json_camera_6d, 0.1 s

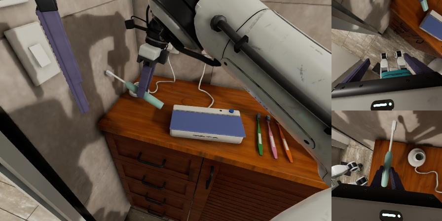R -79 -65 594, -30 78 55, 25 -49 84, 27. L -174 8 204, 0 75 66, 89 -30 34, 128. Camera 445, 0 -75 -66
{"right": {"position": [-0.079, -0.065, 0.594], "rotation": [-0.920, -0.388, 0.053, 0.253, -0.486, 0.836], "gripper": 0.027}, "left": {"position": [-0.174, 0.008, 0.204], "rotation": [-0.457, -0.590, 0.666, 0.890, -0.304, 0.340], "gripper": 0.128}}

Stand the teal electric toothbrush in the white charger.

{"right": {"position": [-0.076, -0.088, 0.601], "rotation": [-0.866, -0.497, -0.054, 0.244, -0.515, 0.822], "gripper": 0.000}, "left": {"position": [-0.174, 0.008, 0.203], "rotation": [-0.457, -0.590, 0.666, 0.890, -0.304, 0.341], "gripper": 0.128}}
